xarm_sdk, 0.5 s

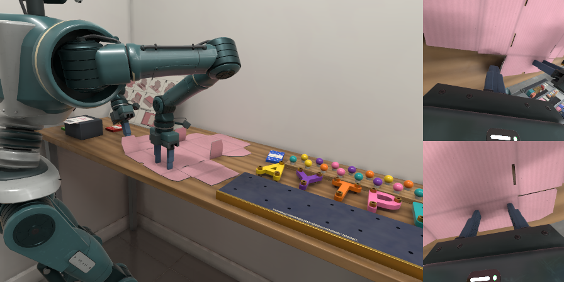R 349 -97 15, 0 0 -100, -1 -100 0, 60. L 346 137 43, -1 -47 -88, 0 -88 47, 0. Base. Camera -203 -842 408, 69 65 -31, 70 -71 7
right.set_servo_cartesian([349.0, -96.8, 14.8, 180.0, -0.2, -0.6])
right.set_gripper_position(461)
left.set_servo_cartesian([346.5, 136.5, 43.1, 152.0, 0.6, -0.3])
left.set_gripper_position(0)
base.move(0.0, 0.0, 0.0)

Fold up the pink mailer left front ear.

right.set_servo_cartesian([348.9, -96.9, 7.5, 180.0, 0.1, -0.6])
left.set_servo_cartesian([346.8, 77.6, 54.3, 153.3, 0.5, -0.3])
left.set_gripper_position(3)
